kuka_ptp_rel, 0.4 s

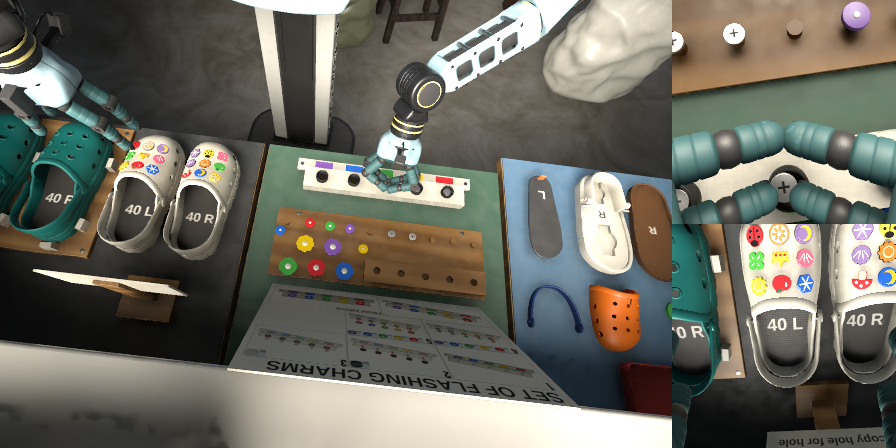R joints 106 51 -92 103 -78 98 142, 465 -211 240, 0 0 -100, 0 100 0, 112, tips 19 -66 131, 19 66 131, -19 66 131, -19 -66 131. L joints 76 91 -108 141 -143 53 -29, 386 286 46, 49 -5 -87, -11 -99 -1, 0, tips 19 7 108, 19 -7 108, -19 -11 109, -19 11 109. Torso joints 635. Base. Camera 735 189 710, -36 0 -93, -15 99 6

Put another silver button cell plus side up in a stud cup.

L: PTP_REL {A1 -0.39, A2 0.06, A3 -0.22, A4 0.07, A5 -0.73, A6 -0.20, A7 0.39}
